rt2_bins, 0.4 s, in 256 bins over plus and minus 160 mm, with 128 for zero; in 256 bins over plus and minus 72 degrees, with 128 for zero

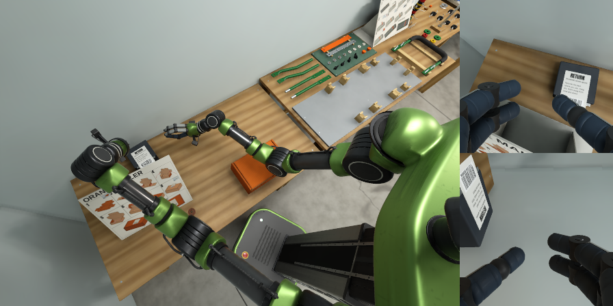R 787 -130 1006, 75 66 1, -6 5 100, 22, tips 0 -20 146, 12 19 146, -12 19 147. L 832 95 1169, 57 1 -82, -21 -97 -16, 29, tips 0 24 145, 12 -23 147, -12 -23 146. Base. Camera 340 178 1885, 16 -38 -91, -88 -48 5

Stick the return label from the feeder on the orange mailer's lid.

0 128 128 128 128 128 128 211 128 128 128 128 128 128 128 128 128 128 129 128 128 128 128 196 128 128 128 128 128 128 128 128 128 151 135 136
